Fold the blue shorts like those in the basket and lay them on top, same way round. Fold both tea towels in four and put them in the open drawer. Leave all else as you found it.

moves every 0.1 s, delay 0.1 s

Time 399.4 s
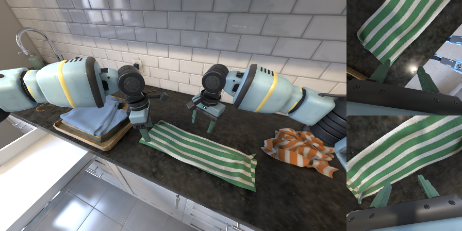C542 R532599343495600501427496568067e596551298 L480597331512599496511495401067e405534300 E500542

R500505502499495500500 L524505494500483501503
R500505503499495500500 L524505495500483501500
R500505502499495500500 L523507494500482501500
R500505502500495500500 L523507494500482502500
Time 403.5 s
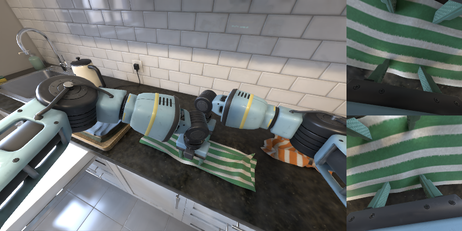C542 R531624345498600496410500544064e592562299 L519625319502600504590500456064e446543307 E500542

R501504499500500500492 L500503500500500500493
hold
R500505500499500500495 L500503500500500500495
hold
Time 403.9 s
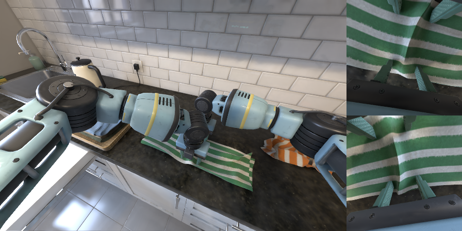C542 R531624345498600496410500544052e592562299 L519625319502600504590500456052e446543307 E500542

R500505500499500500494 L500503500500500500494
hold
R501505500500501500494 L499503500500500500494
hold
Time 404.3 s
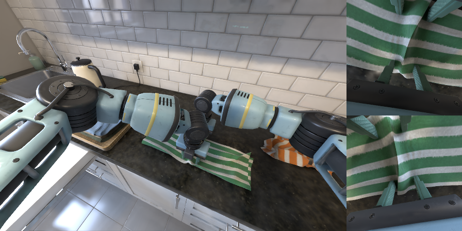C542 R531624345498600496410500544041e591562299 L519625319502600505590500456041e446543307 E500542

R501506499499500500495 L499503500499500500494
hold
R501506500499500500493 L500504500500500500494
hold
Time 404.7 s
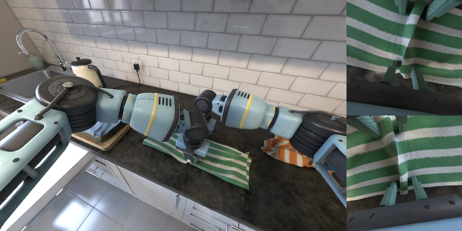C542 R531624345498600496410500544031e592562299 L519625319502600504590500456030e446543307 E500542

R501506499499500500495 L500504500500500500495
hold
R501506499499500500493 L499504500499500500493
hold
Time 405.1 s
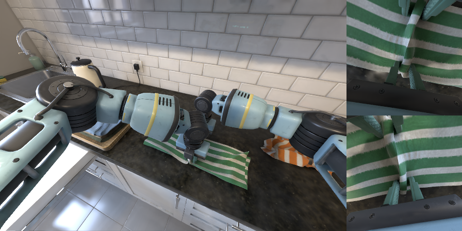C542 R531624345498600496410500544021e592562299 L519625319502600505590500456020e446543307 E500542

R501507500499500500493 L499504500500500500494
hold
R500507500499500500494 L499504500500500500494
hold
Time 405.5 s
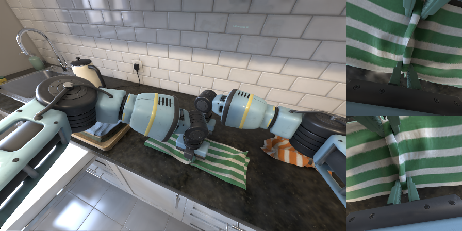C542 R531624345498600495410500544014e591562299 L519625319503600505590500456013e446543307 E500542

R500507500500500500493 L499504500499500501493
L499504500499500501493
R501506500499500500494 L499504500500500500495
R500506500499500500494 L499503500500500500495
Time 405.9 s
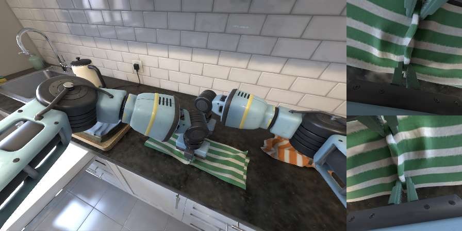C542 R531624345498600496410500544011e591562299 L519625319502600504590500456010e446543307 E500542

R500506500499500500494 L499503500500500500495
hold
hold
hold
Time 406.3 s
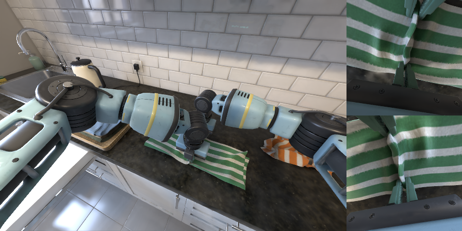C542 R531624345498600495410500544010e591562299 L519625319503600505590500456005e446543307 E500542

hold
hold
L498503501499500501490
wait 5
R500505500 L499502500
R500504500500500501500 L498501500
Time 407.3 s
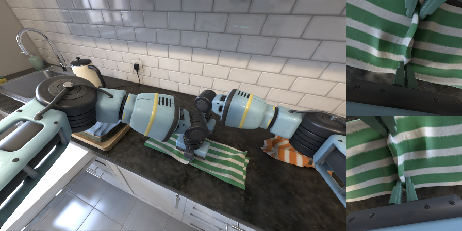C542 R531624345498600495410500544010e591562299 L519625319502600505590500456004e446543307 E500542

R500503500 L498499500
R500501500 L499497500
R500499500 L500495500
R500494500 L500491500500500500500
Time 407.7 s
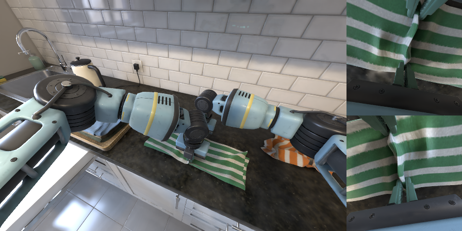C542 R531624344497600495410500544009e592562299 L518623319502600504590500456004e446542306 E500542

R500487500 L500486500
R500480500 L500480500e498485499
R500478500 L500478500
R501485500 L500486500
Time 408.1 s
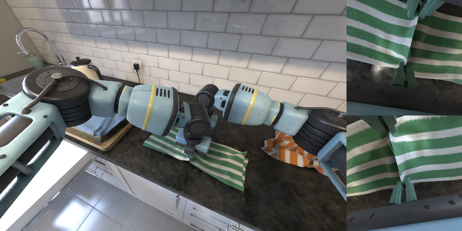C542 R531616344497600495410500544009e593558299 L518615319502600505590500456004e445536306 E500542

hold
L500501500
hold
hold
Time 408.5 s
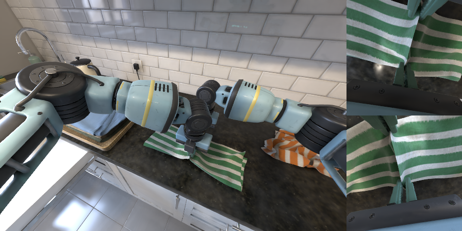C542 R531614344497600495410500544009e593558299 L518614319502600504590500456004e445536306 E500542

hold
hold
R500502500
L500501500
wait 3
R499486500500501500500e499490501 L499487499500501500500
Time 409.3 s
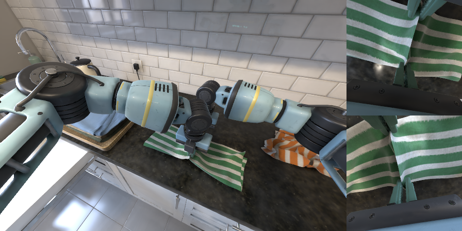C542 R531615344497600495410500544009e593558299 L518614319502600504590500456004e445536306 E500542

R498472499500502500500e499483502 L498473499501502500500
R496465498500503500500e498481502 L496467499501503499500
R496469497499503500500 L493470498500503500500
R496468497499502500500 L493469499501503500500
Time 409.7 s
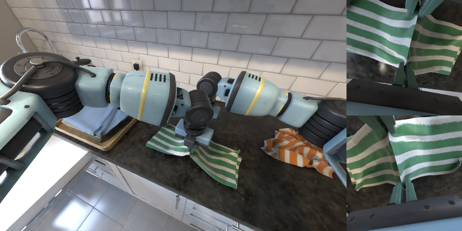C542 R530603344497600495412500547008e593551300 L517603318503600505588500453004e441529305 E500542

R496469497499503500500 L492469499501504500500
R494468496500506501500 L490469498501506500500
R493468495500509503500 L487468498502509501500e486481494
R492469493500510503500 L484469498503511502500e484481493
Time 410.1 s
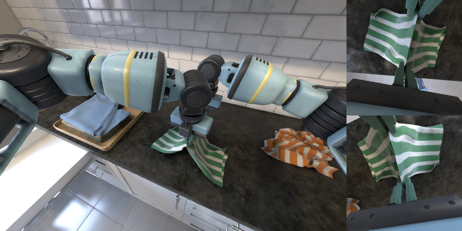C542 R528589342495600495416499554008e592545300 L513589318503600507584501446004e435521303 E500542

R492469492500511503500 L482469499503511502500e483481492
R491470491501511503500 L481470499503511502500
R491472491501511504500 L482472499503511502500
R491474491501511503500e501486498 L483474500503511501500
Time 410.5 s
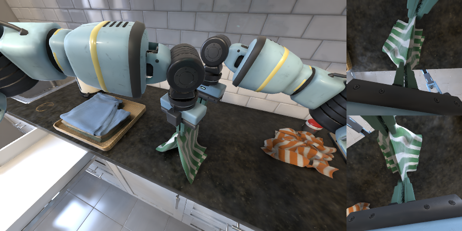C542 R524576339490599497426494567004e593539299 L505576317502599512574506433004e427514299 E500542

R492476491501512503500e502485497 L484476500503512501500
R491478491501512503500 L483478499503513502500
R491479490502512503500 L484479499503513501500
R492480490502512503500 L485480500503513501500
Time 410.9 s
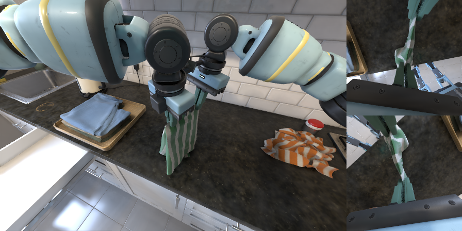C542 R520566335485599502439489579004e593534298 L498566317503599516560511421004e419511296 E500542

R492481490502513503500 L485481501504513501500
R492483489502513503500 L485483501504513502500
R492485489502512503500 L486485500503512501500
R495491493501507502500 L491491500502507501500
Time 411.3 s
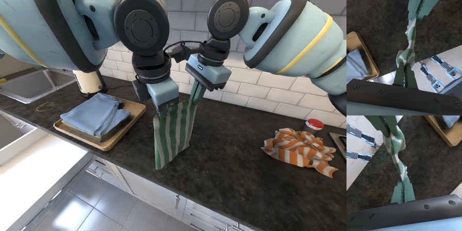C542 R517557330481598509456484588004e594530297 L491558317505598521544516411004e412509293 E500542

R499497498
hold
L501500500
hold
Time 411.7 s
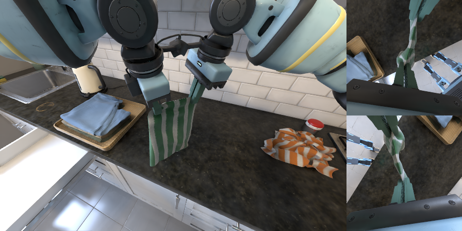C542 R516556329480598510460483590004e594529297 L490556317505597522540518410004e411509293 E500542

hold
hold
R500499500 L500499500
hold
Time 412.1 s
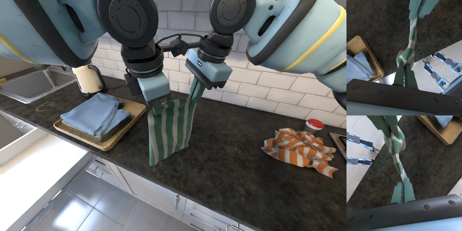C542 R516556329481598510460483590004e594529297 L490556317506597522540518410004e411509293 E500542

hold
hold
hold
hold
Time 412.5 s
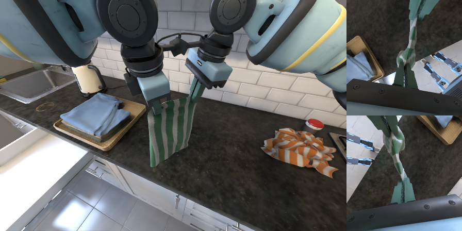C542 R516556329480598510460483590004e594529297 L490556317506597522540518410004e411509293 E500542

hold
hold
hold
hold
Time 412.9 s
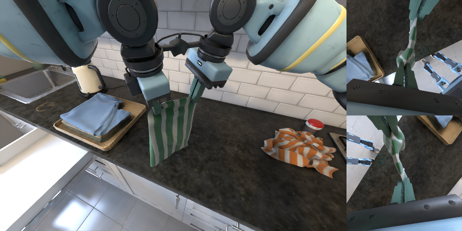C542 R516556329481598510460483590004e594529297 L490556317506597522540518410004e411509293 E500542

hold
hold
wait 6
B500503507
B500510521
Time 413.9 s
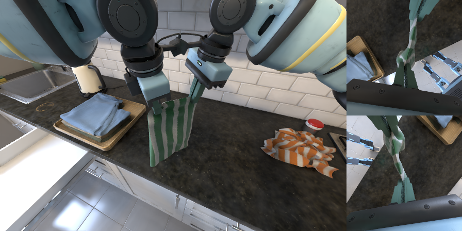C542 R516556329480598510460483590004e593529297 L490556317505598522540518410004e411509293 E500542

B501518537
R495500500 B501524551
B501529561
B500532567
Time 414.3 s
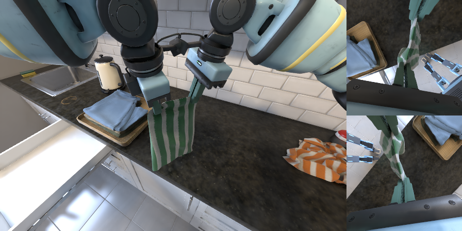C542 R516556329480598510459483590004e594529297 L490556317505598521540518410004e411509293 E500542

L500500499 B500532568
B500531565
B500528558
B500522548
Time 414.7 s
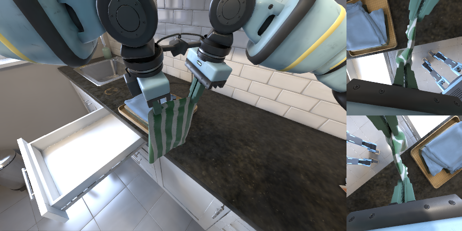C542 R516556329481598510460483590004e594529297 L490556317506597522540517410004e411509293 E500542

B500515534
B500508518
B501504506
B504504503
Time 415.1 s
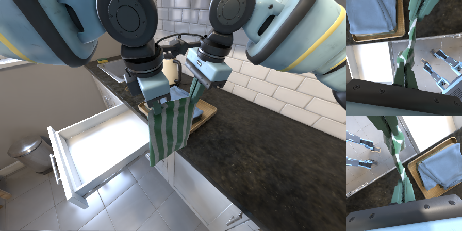C542 R516556329481598510460483590004e594529297 L490556317506597522540518410004e411509293 E500542

B508509506
B512515511
B515521515
B518525518
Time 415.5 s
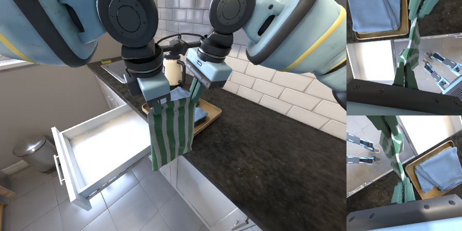C542 R516556329480598510460483590004e593529297 L490556317505597522540518410004e411509293 E500542

B521529521
B523532523
B525534525
B526536526
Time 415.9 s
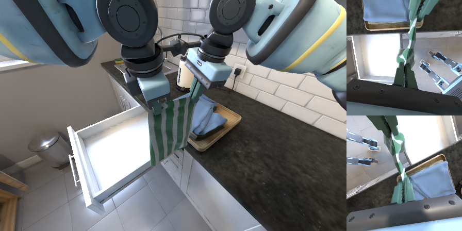C542 R516556329480598510460483590004e593529297 L490556317505597522540518410004e411509293 E500542

B527537526
B527537526
B527537526
B525535526
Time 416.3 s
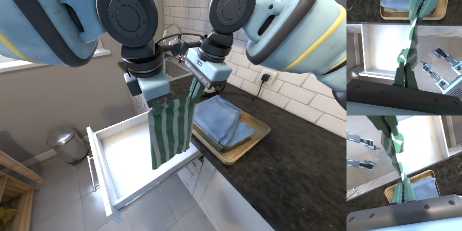C542 R516556329481598510460483590004e594529297 L490556317506598522540518410004e411509293 E500542

B524533524
B522530522
B520527519
B517523517
